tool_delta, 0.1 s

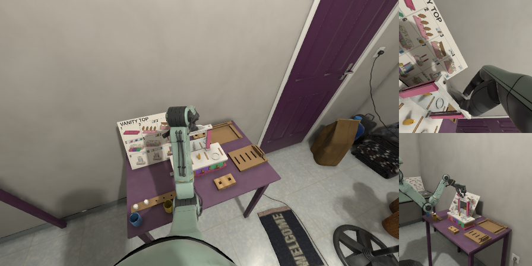R -22 507 584, 44 86 25, -28 -13 95, 0, tips 19 45 148, 22 67 150, 8 54 75, -14 51 67. Base. Head -23 43. Camera 805, 0 69 73, 100 0 0

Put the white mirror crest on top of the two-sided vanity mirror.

R506498510500500500501t501509498i501492498m500500500r500499501 B500500500 E500500
